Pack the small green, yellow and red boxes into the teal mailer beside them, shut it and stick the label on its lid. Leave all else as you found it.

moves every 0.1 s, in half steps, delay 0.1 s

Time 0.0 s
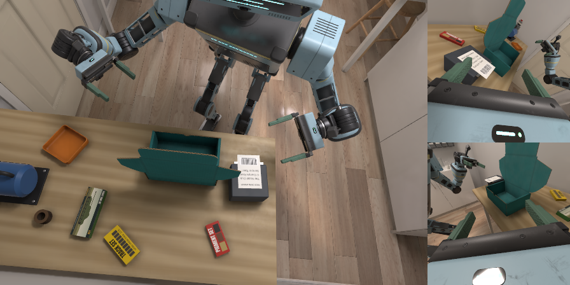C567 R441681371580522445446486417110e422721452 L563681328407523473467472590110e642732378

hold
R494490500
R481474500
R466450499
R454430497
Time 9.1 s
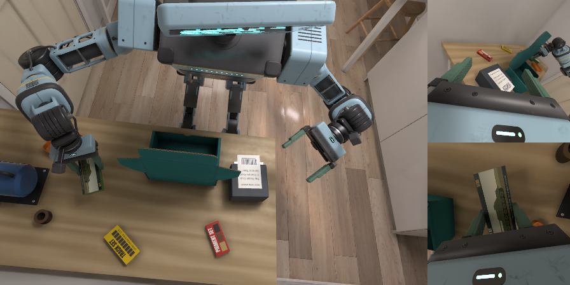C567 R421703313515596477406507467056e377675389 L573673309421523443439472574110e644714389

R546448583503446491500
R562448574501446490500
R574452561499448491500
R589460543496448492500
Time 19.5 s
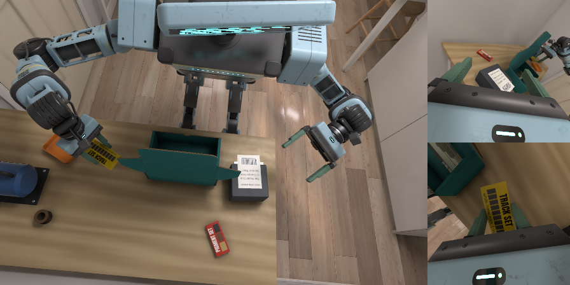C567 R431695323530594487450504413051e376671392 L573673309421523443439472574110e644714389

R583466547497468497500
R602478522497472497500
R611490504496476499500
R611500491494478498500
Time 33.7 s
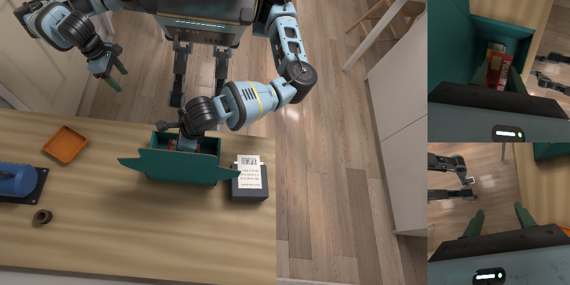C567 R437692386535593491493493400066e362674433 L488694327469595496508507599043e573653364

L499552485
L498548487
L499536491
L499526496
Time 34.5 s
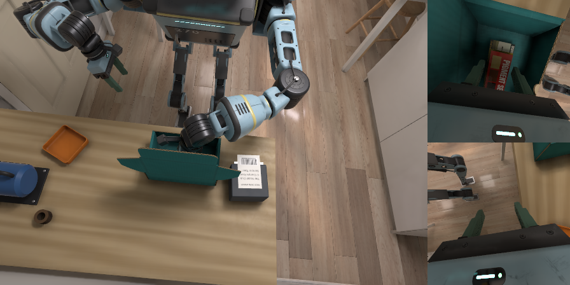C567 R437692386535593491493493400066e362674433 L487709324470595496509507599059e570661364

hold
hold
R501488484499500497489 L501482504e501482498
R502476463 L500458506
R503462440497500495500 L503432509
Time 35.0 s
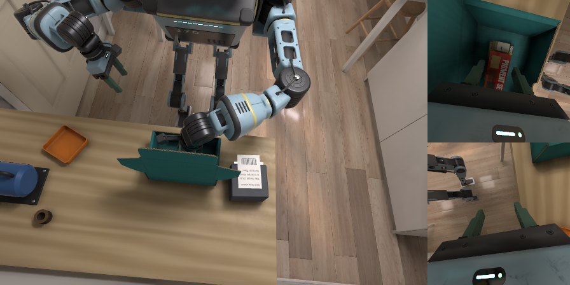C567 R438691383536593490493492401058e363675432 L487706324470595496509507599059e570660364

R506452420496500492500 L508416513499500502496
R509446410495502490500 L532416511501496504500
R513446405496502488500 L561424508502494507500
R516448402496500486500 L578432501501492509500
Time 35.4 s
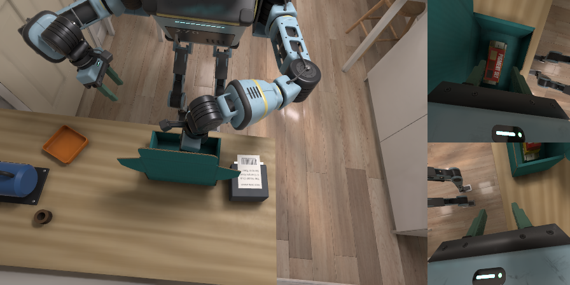C567 R439680366542590488492490401055e369676418 L492689327468595496507507600055e575652365

R518450403497500484500 L581436498501492509500
R520452403496500482500 L578436493502492507500
R522452404496500482500 L577432486500494506500
R526454403498500480500 L572432474500496506500
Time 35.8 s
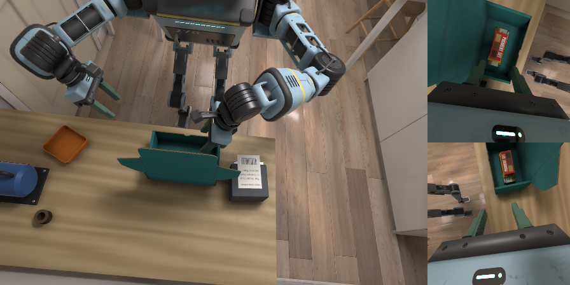C567 R443669345553584487492490401055e380674403 L509675326463593494501507600055e591647368

R531456403499500478500 L568436460501498504500
R533456401500500475500 L563450443503500505500
R536454405501500473500 L559468431504504506500
R543454411501500471500 L553498425505508504500
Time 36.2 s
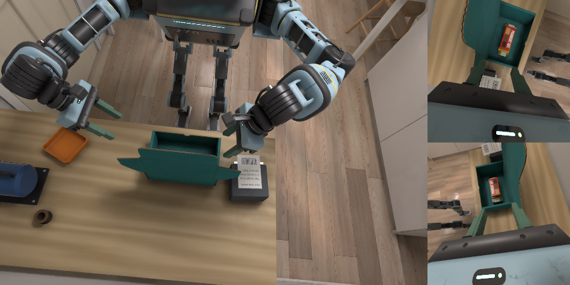C567 R450659324567573488491492401055e393668390 L524662316458591495500505600055e596643371

R545456422503500472500 L545522429505512504500
R540464444503500478500 L532530448505510504500
R532474467503500484500 L520524467503506503500
R518484485501500490500 L510514484
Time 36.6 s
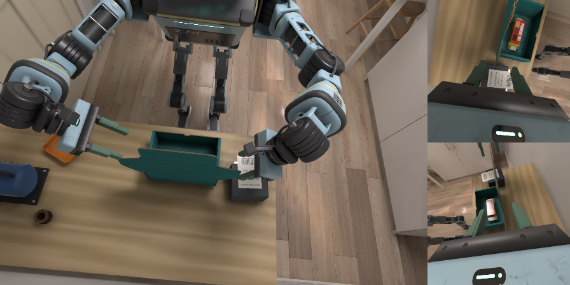C567 R460651310579561491491497400055e408658381 L533665303455589502507501600055e588644368

hold
hold
hold
hold
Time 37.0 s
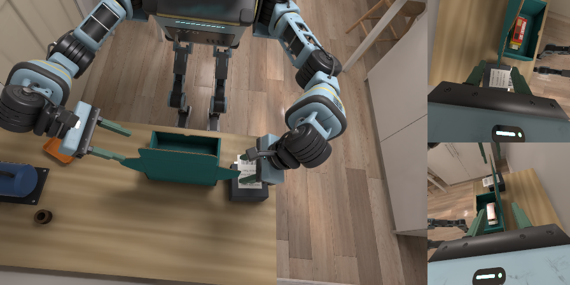C567 R461650309581558491491498400055e411656380 L533667302455589503508501600055e586645368

hold
L499500497
R499500497
hold
hold
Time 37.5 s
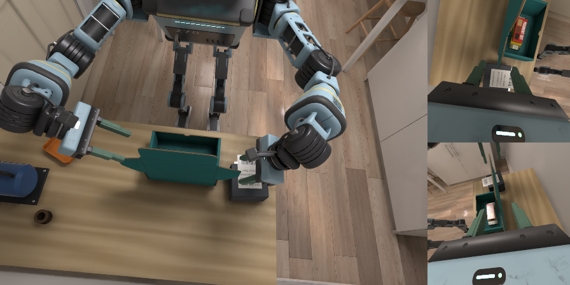C567 R461650309581558491491498400055e411656380 L533667302455589502508501600055e586645368

hold
R515508501503500499475 L494514504503498499475
R527518501504498499500 L489528507
R534526499 L487536506502498501500
R535524497 L486534504
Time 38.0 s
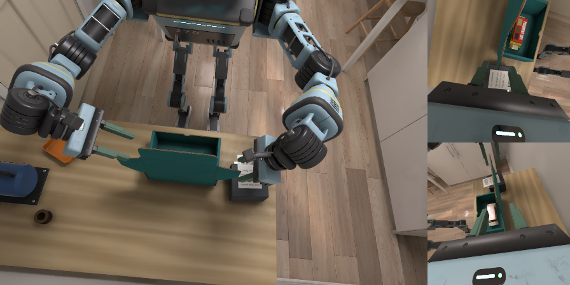C567 R464652309581558493492499400038e412658380 L532670303455589503507500600037e586646367

R535524497 L486532504
R532522498 L487526502
R528522499
R524518498500500500470 L498504499500500500470
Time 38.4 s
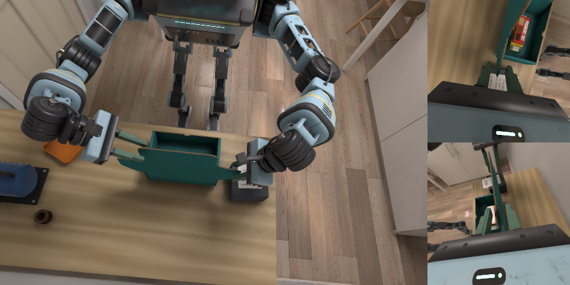C567 R471657308581558493492500400030e414662379 L529676303455589503506500600030e588650367

R513510498 Le500492500
R506504500 L500500500
hold
hold
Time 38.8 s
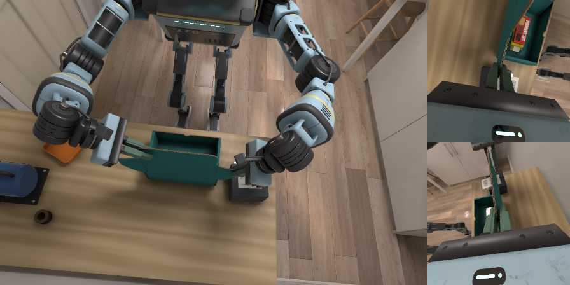C567 R474659308581558493492500400003e415663379 L529677303455589503506500600003e588650367

hold
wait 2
R501502503489500501500
R500502506478500501500
R501504509465500503500
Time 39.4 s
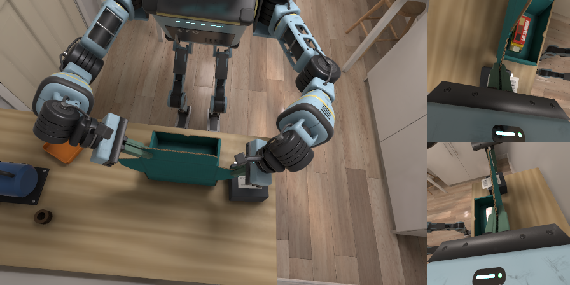C567 R474659308581558492492497400002e414664379 L529677303455589503506500600002e588650367

R502504511454500504500
R502506513450500504500
R502508513450500504500
R502508513447498505500
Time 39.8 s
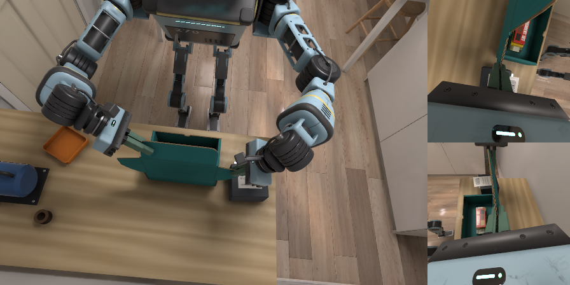C567 R475659311579555474492467406002e406673383 L529677303455589503506500600002e588650367

R502510513447498505500
R501512511448498504500
R501512511450500504500
R501514509450500504500
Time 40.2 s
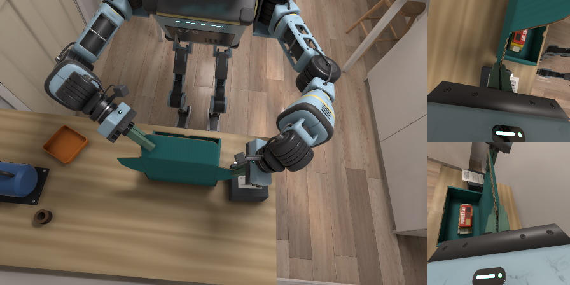C567 R475661314578544455494435425002e399683390 L529677303455589503506500600002e588650367

R501514509450498504500
R500514506450498504500
R500516506450498504500
R501516504450498504500
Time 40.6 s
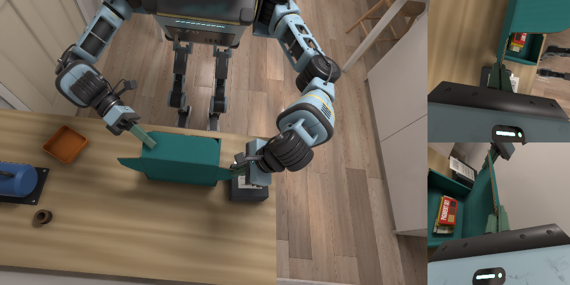C567 R475663315577529443496414450002e394693398 L529677303455589503506500600002e588650367

R501516504450500504500
R501516503450500504500e504548533
R500516500450500504500e506542532
R500516500450498504500e506534527
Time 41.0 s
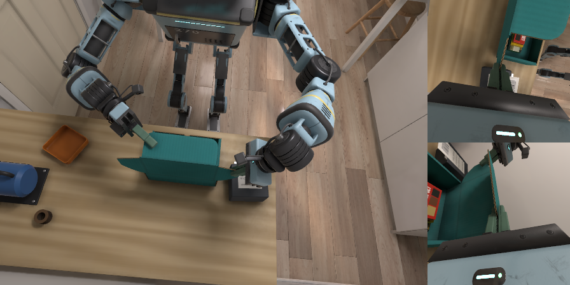C567 R475666317576509436499401485002e394703405 L529677303455589503506500600002e588650367

R501516498452498505500
R501514498461500504500
R499510497472500503540
R499506497485500501540
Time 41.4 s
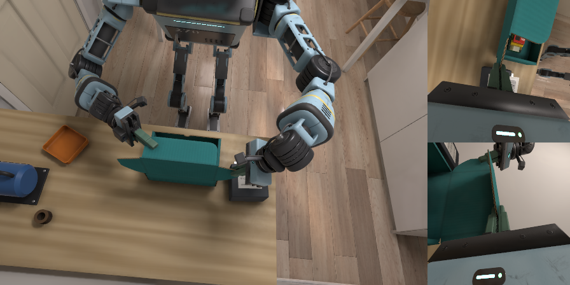C567 R475669316577486437502403524002e395710410 L529677303455589503506500600002e588650367

R500504500496502501540
R500502500
hold
hold
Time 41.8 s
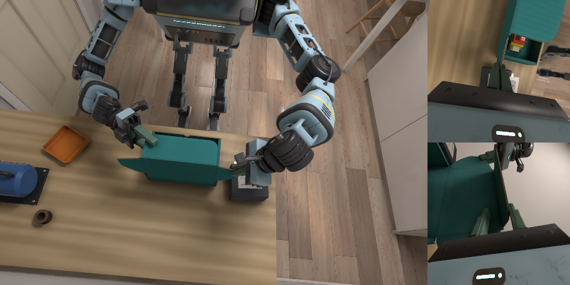C567 R475670316576482438503405530045e397712411 L529677303455589503506500600002e588650367

hold
hold
R500498500511498499500
R500492500526498498500
R500488500539498496500e485468482
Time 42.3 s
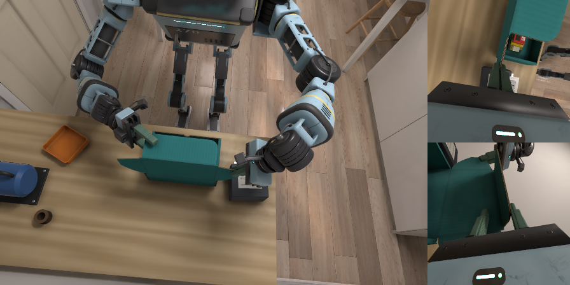C567 R475670316577484438502404527045e396711410 L529677303455589503506500600002e588650367

R500486500550500496500e495470477
R498484499556502496500
R492482506554502495500
R468482525542500495500
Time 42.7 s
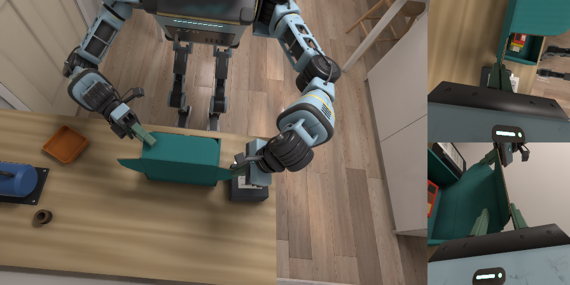C567 R475666316576508436500401488044e394703405 L529677303455589503506500600002e588649367

R444482540528500497500
R432490521533502503500
R434498490544504508500
R445502475551508511500
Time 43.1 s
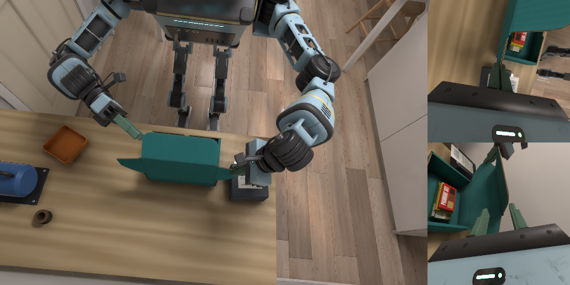C567 R463664321575525439499408461044e386696407 L529677303455589503506500600002e588650367

R458506473555508512500
R468508476554510514500
R473508480554510514500
R478510484554512516500
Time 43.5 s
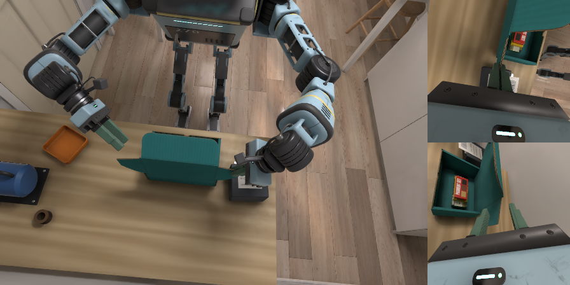C567 R454665316568555451504431428044e386682399 L529677303455589503506500600002e588649367

R482508485554512516500
R485508489554512516500
R489510490554514516500
R491512489552516515500
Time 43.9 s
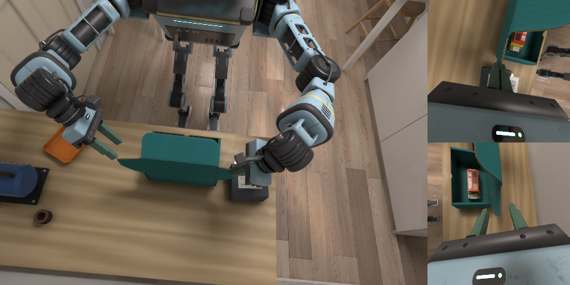C567 R450667313556578473502465406044e394668389 L529677303455589503506500600002e588649367

R493512489548516514500
R495512490538514513500
R497510491527512509500
R498506493
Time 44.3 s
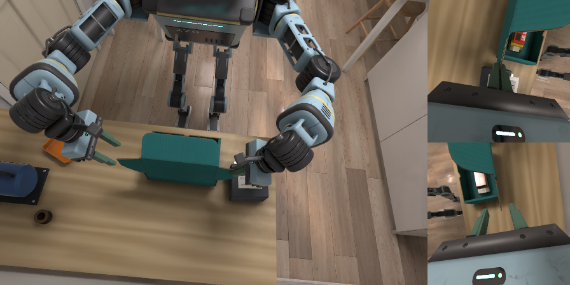C567 R449669311546588495494497400044e407656382 L529677303455589503506500600002e588649367

hold
hold
R498502499500500500500
hold
hold
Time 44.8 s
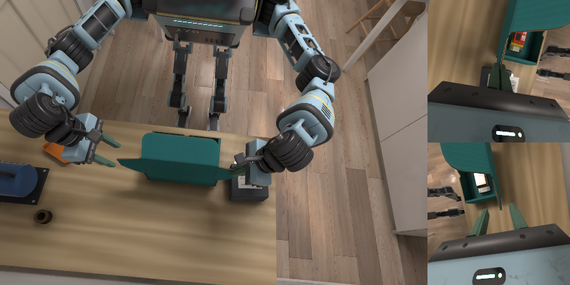C567 R449670310545589497492500400044e410654381 L529677303455589503506500600002e588649367

R507512498500500500486
R511526498
R513532498
R513532498
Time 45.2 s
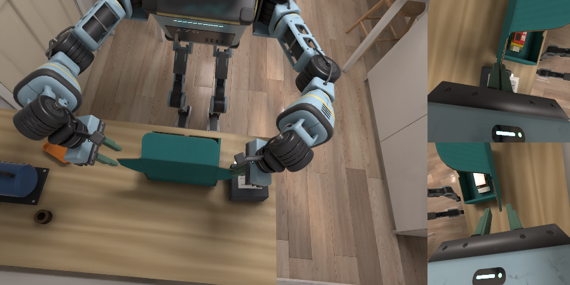C567 R449672310545589497492501400032e410656381 L529677303455589503506500600002e588649367

R513528498
R511522498500498500470
R509514499
hold
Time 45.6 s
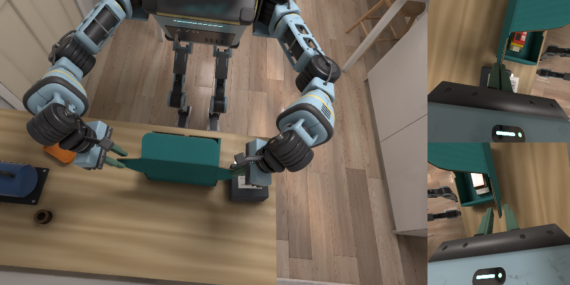C567 R452678310545589497492500400017e410659381 L529677303455589503506500600002e588649367

hold
hold
hold
R501502504500510500500 L498502506502490501500
R501502509500522500500 L499502510502478501500
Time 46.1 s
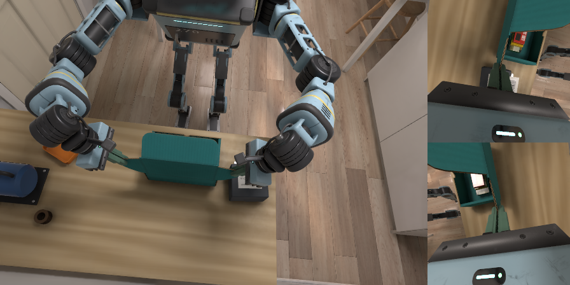C567 R453679310545589497493501400002e410660380 L529677303455589503506500600002e588649367

R503500516500534500500 L497502516500466500500
R506500519500544500500 L495502520502456501500
R508500520500548500500 L495502521503452499500
R511500518500548500500 L493502521503452499500
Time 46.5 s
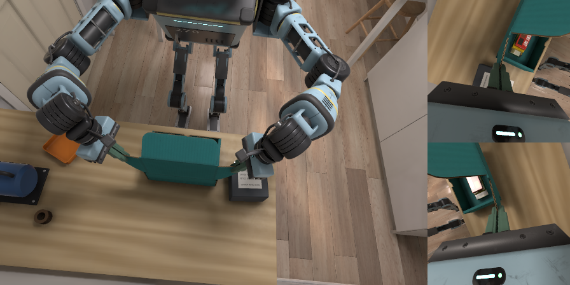C567 R453679313543589486469500405002e403665384 L529677306455589492482500598002e597650370

R511500516500548500500 L492502518503452499500
R514500515502548501500 L490502518503452499500
R514500513502548501500 L488502517503452499500
R516502514500548500500e503510499 L486502516503452499500
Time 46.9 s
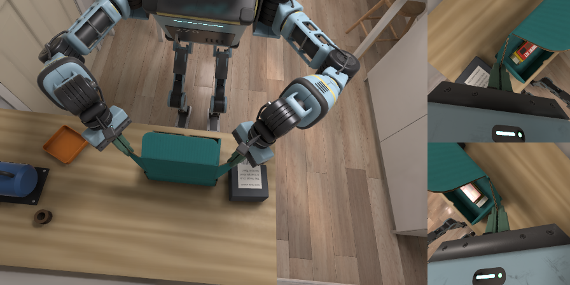C567 R456679317535589472437500422002e397668387 L527677310461589476448500585002e604649373

R517502512500548500500 L484502516503454499500
R520502511500548500500 L484500516503454499500e488478498
R520502509502548501500 L483500513504454499500e480474495
R521502507502548501500 L482500511504454499500
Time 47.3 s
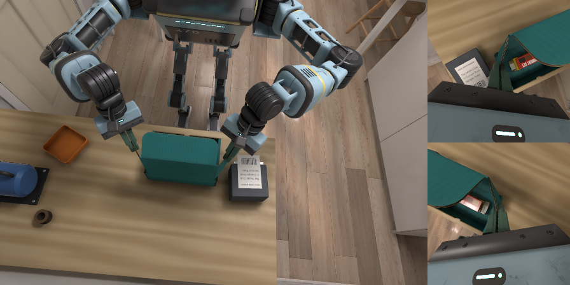C567 R459679320522589460413500450002e398669387 L524677313472589463421501561002e603645374

R521502505500546500500 L480502510503454499500
R522502503500546500500e527480484 L480502508503454499500
R523502501501546498500e524464485 L479502506504454499500
R522504503498544499500e519458487 L478502508503456499500
